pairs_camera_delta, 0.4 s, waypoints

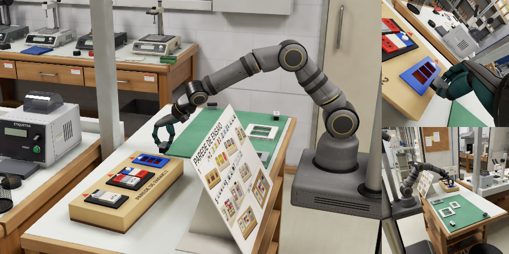R -90 56 1685, -3 94 35, -93 -15 33, 19, tips 12 24 104, 18 55 105, 3 56 105. Base. Camera 793, 0 -93 -38

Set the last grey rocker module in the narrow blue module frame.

position x=-18 y=+23 z=-37 rotation rx=+0.2 ry=+0.8 rz=+1.0 grip=-14 thumb thumb_x=+1 thumb_y=+10 thumb_z=-3 index index_x=-1 index_y=-6 index_z=-1 middle middle_x=+0 middle_y=-3 middle_z=-1 | base forward=+0 left=-1 turn_left=+0.0
